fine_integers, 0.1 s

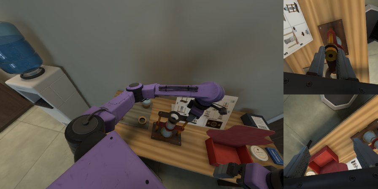R 281 -159 414, 0 0 -100, 0 100 0, 94. L 491 31 306, 0 0 -100, -100 -7 0, 27. Base. Head 43 48. Camera 108 54 793, 49 46 -74, 68 -73 0
28055,-15910,41427,-7,-31413,-6,9400,49070,3054,30646,-22916,21443,-57,2715,0,0,0,7507,8363

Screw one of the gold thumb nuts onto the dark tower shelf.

28066,-15910,41429,-14,-31414,-11,9400,48942,3050,30633,-25111,18819,-49,4215,1,-4,-2,7501,8365
